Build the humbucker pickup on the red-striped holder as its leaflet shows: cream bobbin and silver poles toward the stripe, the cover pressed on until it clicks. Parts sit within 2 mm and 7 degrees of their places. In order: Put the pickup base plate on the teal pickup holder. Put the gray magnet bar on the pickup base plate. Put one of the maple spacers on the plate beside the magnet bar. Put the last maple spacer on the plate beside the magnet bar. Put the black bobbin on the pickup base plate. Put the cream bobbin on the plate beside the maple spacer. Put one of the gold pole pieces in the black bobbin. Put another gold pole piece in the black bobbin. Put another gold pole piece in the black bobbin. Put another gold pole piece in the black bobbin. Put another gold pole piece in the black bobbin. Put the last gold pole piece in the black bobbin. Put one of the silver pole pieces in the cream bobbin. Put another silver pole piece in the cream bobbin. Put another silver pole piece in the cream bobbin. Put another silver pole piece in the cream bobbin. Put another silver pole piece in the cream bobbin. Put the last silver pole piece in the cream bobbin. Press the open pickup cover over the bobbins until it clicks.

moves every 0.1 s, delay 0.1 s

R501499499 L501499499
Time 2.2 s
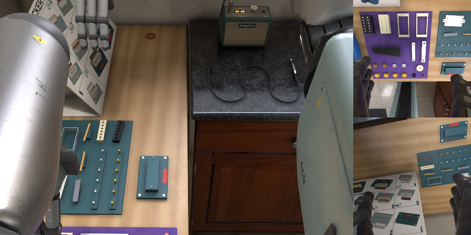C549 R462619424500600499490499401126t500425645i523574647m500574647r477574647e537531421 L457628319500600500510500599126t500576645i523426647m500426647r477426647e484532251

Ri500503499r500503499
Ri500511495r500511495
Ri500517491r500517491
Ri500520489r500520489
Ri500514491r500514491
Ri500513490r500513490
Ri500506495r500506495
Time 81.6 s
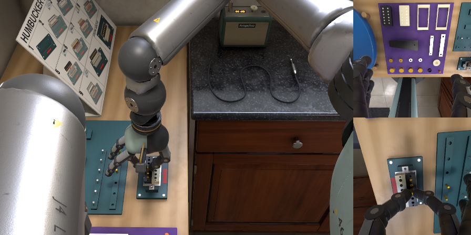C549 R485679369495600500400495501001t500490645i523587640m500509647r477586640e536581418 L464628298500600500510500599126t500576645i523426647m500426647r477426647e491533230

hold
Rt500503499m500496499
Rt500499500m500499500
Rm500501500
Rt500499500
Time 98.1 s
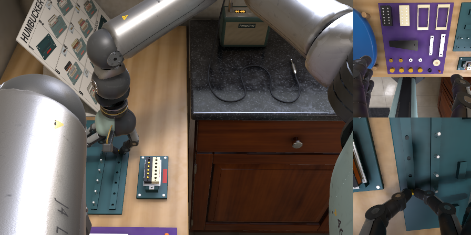C549 R466686387494600500400494502001t500491646i523602629m500510648r477598633e531584415 L464628298500600500510500599126t500576645i523426647m500426647r477426647e491533230

R501488499t500506498m500491497r500498502
R504482497i500494505r500498502
R508478493i500494505
R516478486i500493505r500498502
R523482481i500498501
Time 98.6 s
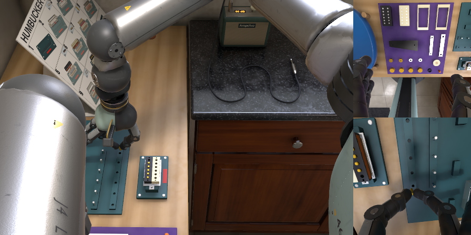C549 R467680386494600500400494502001t500490645i523595635m500509647r477595636e533582416 L464628298500600500510500599126t500576645i523426647m500426647r477426647e491533230

R525490480500499500500
R523498481i500499500e506498503
R518502485i500496502r500499500
R513502489
R507501494i500496502r500498501
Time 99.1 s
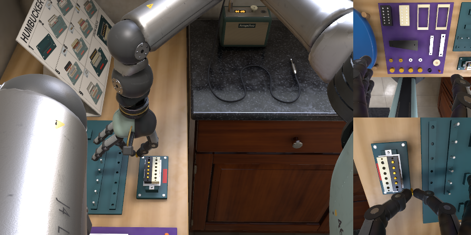C549 R479676377494600500400494501001t500491645i523590638m500509647r477593637e538580419 L464628298500600500510500599126t500576645i523426647m500426647r477426647e491533230

Rr500495503
hold
hold
R506500500500500501500
R511500500500500503500
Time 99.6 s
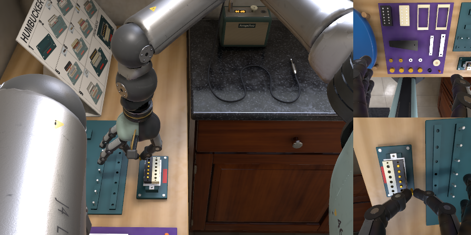C549 R480676376494600500400494501001t500491645i523587640m500509647r477588640e538581419 L464628298500600500510500599126t500576645i523426647m500426647r477426647e491533230

R513500501500500503500
R512500501500500503500
R507502501
R503503500
R501502500
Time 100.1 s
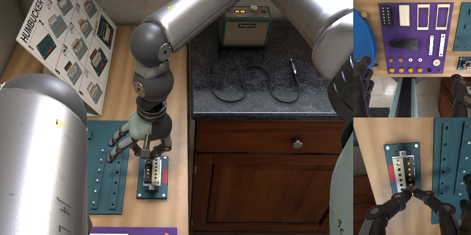C549 R485677376489599500401489501001t500491645i523587640m500509647r477588640e545583421 L464628298500600500510500599126t500576645i523426647m500426647r477426647e492533230

R500501500
R501501501
R501501500
hold
R501500499
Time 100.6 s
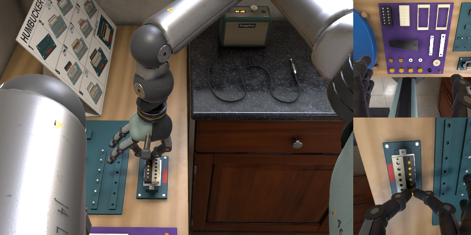C549 R485679377490599500401490501001t500491645i523587640m500509647r477588640e545583422 L464628298500600500510500599126t500576645i523426647m500426647r477426647e491533230

R501500499
R501500499
hold
hold
hold
hold
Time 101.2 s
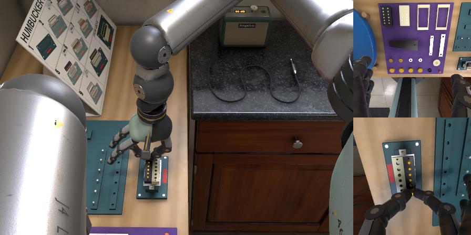C549 R485679377490599500401490501001t500491645i523587640m500509647r477588640e545583422 L464628298500600500510500599126t500576645i523426647m500426647r477426647e491533230

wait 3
Rt500503499m500495498
Rt500499500m500499500
Rm500501500
Rt500499500
Rt500499500m500501500
Rt500499500m500501500
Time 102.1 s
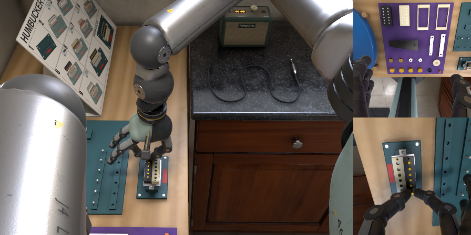C549 R485679377490599500401490501003t500489646i523587640m500510647r477588640e545583422 L464628298500600500510500599126t500576645i523426647m500426647r477426647e491533230

Rt500494499i500501499m500505499r500501499
Rt500492499i500508495m500505499r500508495
Rt500494499i500512492r500511493
Rt500497500i500512492m500502500r500511492
R501497499i500509494r500507494
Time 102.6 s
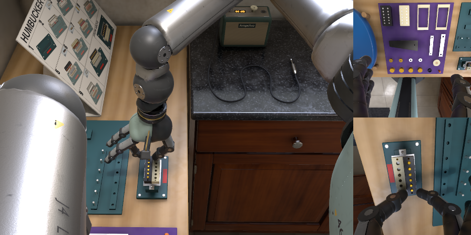C549 R485679377490599500401490501014t500483645i523595635m500515646r477596635e545583422 L464628298500600500510500599126t500576645i523426647m500426647r477426647e491533230

R501494499t500501500i500505496r500505496
R495493494t500501500i500503498
R485495486r500502498
R474496477500500499500i500501499
R467497471500501498500e452491476
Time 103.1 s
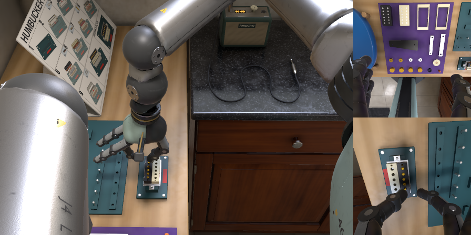C549 R481677373490599500401490501014t500483645i523602629m500515647r477602630e541582420 L464628298500600499510501599126t500576645i523426647m500426647r477426647e492533230

R463498467500501498500
R462499467
R466502469500500499500
R470507472500500498500
R476509478
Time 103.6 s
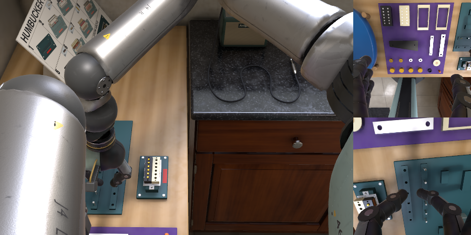C549 R461678357494600500400494502014t500483645i523602629m500515647r477602629e517580406 L464628298500600500510500599126t500576645i523426647m500426647r477426647e492533230

R483510485
R491507491
R497503496500500500500
hold
hold
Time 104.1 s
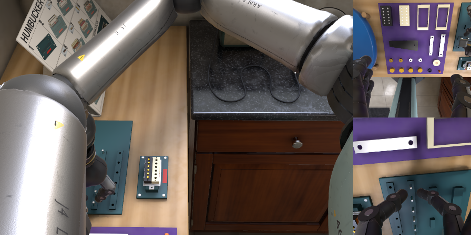C549 R454682351495600500400495502014t500483645i523602629m500515647r477602629e508582398 L464628298500600500510500599126t500576645i523426647m500426647r477426647e492533230

hold
R501503499
R502508498e497502497
R502510499
R501508499t500501500m500498500
R501506499t500505500m500495500
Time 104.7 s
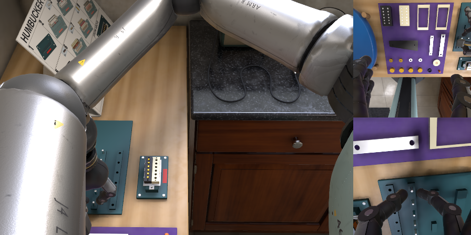C549 R455685351495600500400495502014t500483645i523602629m500515647r477602629e507583397 L464628298500600500510500599126t500576645i523426647m500426647r477426647e492533230

R501503499
Rm500495500
Rt500505500m500495500
Rt500505500m500495500
Rm500495500
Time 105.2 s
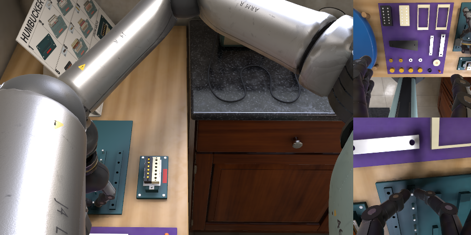C549 R455687351495600500400495502004t500488645i523602629m500510647r477602629e507584397 L464628298500600500510500599126t500576645i523426647m500426647r477426647e492533230

Rt500502499m500495498r500500501
R501498500t500503498i500495504m500492496r500496503
R501494500i500494505r500494505
R502488500t500506498i500494505m500491497r500494505
R508481502i500494505m500492497r500494504
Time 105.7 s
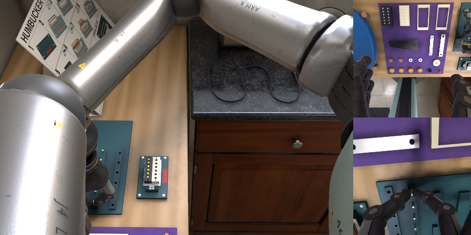C549 R455686351495600500400495502001t500489645i523599632m500508647r477599632e507584397 L464628298500600500510500599126t500576645i523426647m500426647r477426647e492533230

R516476505i500494505r500494505
R529477512500499501500i500493505r500493505
R540483517e530491525
R543492519i500499501r500495503
R539499516i500499501r500496502
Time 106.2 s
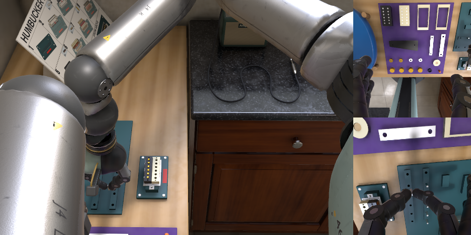C549 R466676357494600500400494501000t500490645i523590639m500508647r477591638e518579407 L464628298500600500510500599126t500576645i523426647m500426647r477426647e492533230

R530502512
R521502509i500502499r500498501
R511501504
hold
hold
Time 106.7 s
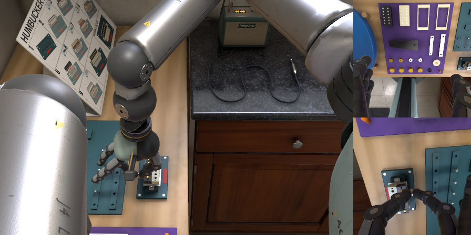C549 R480676363494600500400494501000t500490645i523592638m500508647r477587640e530580415 L464628298500600500510500599126t500576645i523426647m500426647r477426647e492533230

hold
hold
R510500499500500499500
R519500500500499498500
R521500500
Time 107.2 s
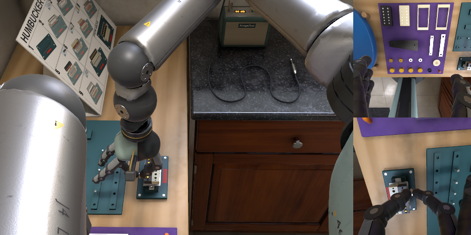C549 R482676363495600500400495501000t500490645i523591638m500508647r477587640e530580415 L464628298500600500510500599126t500576645i523426647m500426647r477426647e492533230

R519500500500500499500
R513502500
R505503501500500499500
R501502501
R500501500
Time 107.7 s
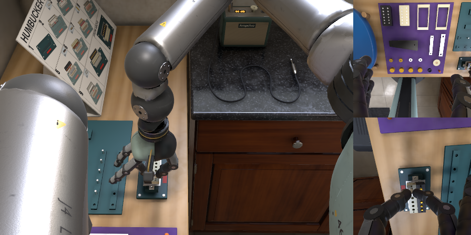C549 R489678364497600499400497501000t500490645i523591638m500508647r477587640e535582417 L464628298500600500510500599126t500576645i523426647m500426647r477426647e492533230

R501501500
hold
R501501499
hold
hold
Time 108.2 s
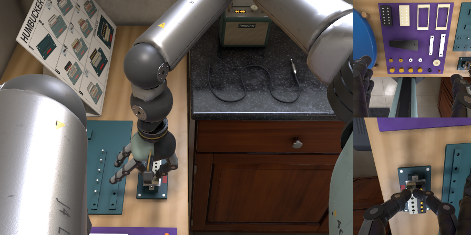C549 R489679364497600499400497501000t500490645i523591638m500508647r477587640e535582417 L464628298500600500510500599126t500576645i523426647m500426647r477426647e492533230

hold
R501499499
Rt500504498m500494497
Rt500501499i500501500m500498499
Rt500499500m500501500
hold
Rt500499500i500501500m500501500
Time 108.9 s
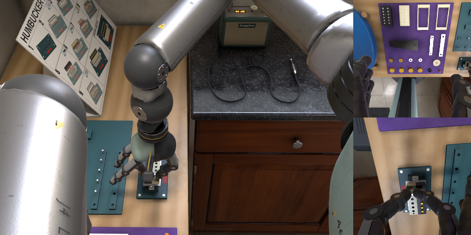C549 R489679364497600499400497501002t500489645i523591638m500509647r477587640e535582417 L464628298500600500510500599126t500576645i523426647m500426647r477426647e492533230

Rt500499500i500498501
Rt500496500i500499501m500503500
Rt500494500i500503498m500506500r500505497
Rt500495500i500505496r500510494
Rt500497500i500510492m500503500r500513491
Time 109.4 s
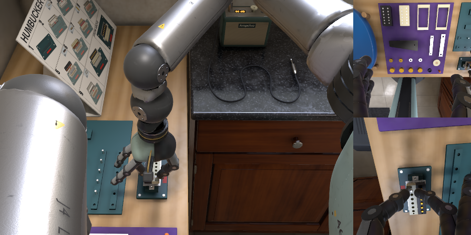C549 R489679364497600499400497501008t500486645i523590640m500512647r477587640e535582417 L464628298500600500510500599126t500576645i523426647m500426647r477426647e492533230

Rm500501499r500510492
Rr500507494
hold
R501496499r500503498
R499494499
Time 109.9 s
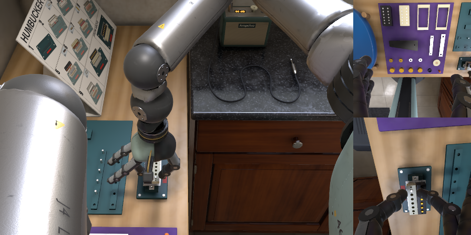C549 R489679364497600499400497501014t500483645i523596635m500515646r477601630e535582417 L464628298500600500510500599126t500576645i523426647m500426647r477426647e492533230

R489494497
R478495495e482493491
R468497493501501501500e474493485
R459498492e471495483
R457499491500500501500e470498480
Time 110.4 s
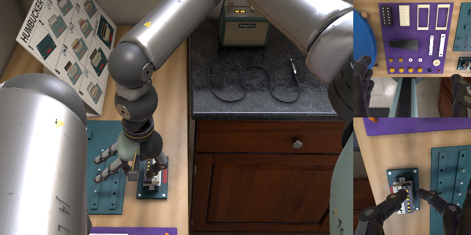C549 R480677363496600500400496501014t500483645i523596635m500515646r477603629e528580414 L464628298500600500510500599126t500576645i523426647m500426647r477426647e491533230

R458500491500500501500e472499480
R462506492e473503479
R467512493500500502500e477506481
R479516496
R489516498
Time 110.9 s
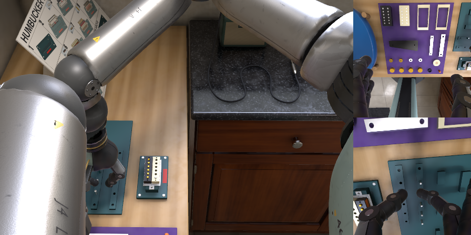C549 R458680359496600499400496502014t500483645i523596635m500515646r477603629e513580403 L464628298500600500510500599126t500576645i523426647m500426647r477426647e492533230

R496513499
R500509499
hold
hold
hold
